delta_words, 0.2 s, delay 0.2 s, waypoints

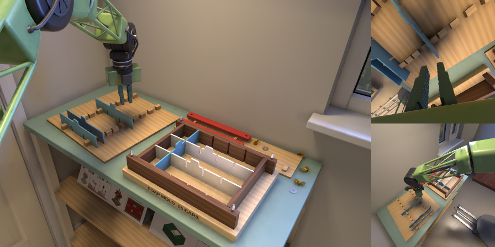R -199 513 903, 0 100 -1, 90 0 44, 17. Base. Camera 632, 1 55 84, 100 -3 0

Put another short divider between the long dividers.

R left 60 down 20 away 60 ccw 20 B500500500
